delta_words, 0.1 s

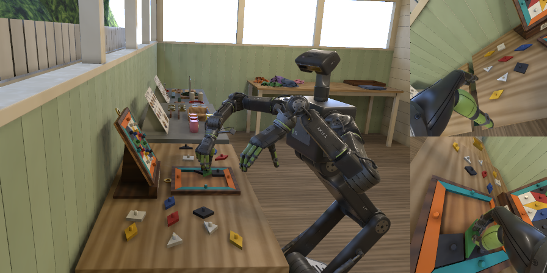R 30 612 1631, 0 100 -1, -44 -1 -90, 6, tips 16 34 124, 24 54 125, 6 55 125, -10 42 56, -22 41 51. L 191 407 1119, 0 100 0, 97 0 25, 96, tips 15 12 123, 21 -106 124, 4 -106 125, -13 -107 122, -28 -104 102. Base. Camera 666, 1 27 96, 100 -3 0

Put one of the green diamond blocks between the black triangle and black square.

R down 1 ccw 1 close 6t500510497i499497499m499492496r500500500l500500500 L right 0 tipaway 0 B500500500
